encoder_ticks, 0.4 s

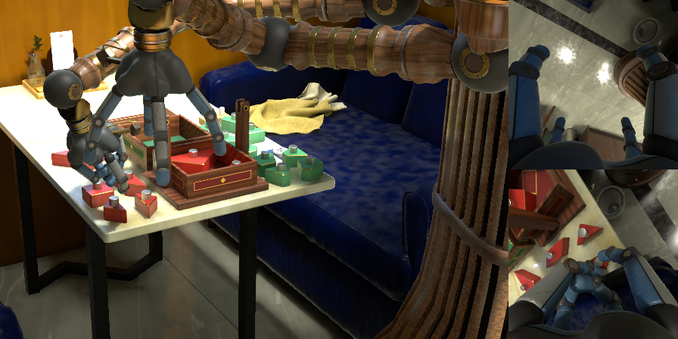R joints 33 85 -105 73 91 -100 15, 707 -289 93, -36 -26 -90, 81 39 -43, 0, tips 0 11 161, 25 0 178, 0 -25 113, -25 0 179. L joints -52 81 66 106 -88 -115 38, 653 184 358, 0 0 -100, 0 -100 0, 195, tips 0 110 179, 110 0 179, 0 -110 179, -110 0 179. Torso joints 239. Base. Camera 772 1526 895, -20 -90 -39, -98 20 2
2420,3010,858,2883,3083,908,2215,0,0,11,161,25,0,178,0,-25,113,-25,0,179,1460,2973,2795,3259,1048,734,2476,195,0,110,179,110,0,179,0,-110,179,-110,0,179,239,0,0,2048

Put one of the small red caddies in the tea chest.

2416,3005,854,2874,3066,919,2200,0,0,14,157,26,0,179,0,-26,114,-25,0,179,1460,2973,2796,3258,1048,734,2477,195,0,110,179,110,0,179,0,-110,179,-110,0,179,239,0,0,2048
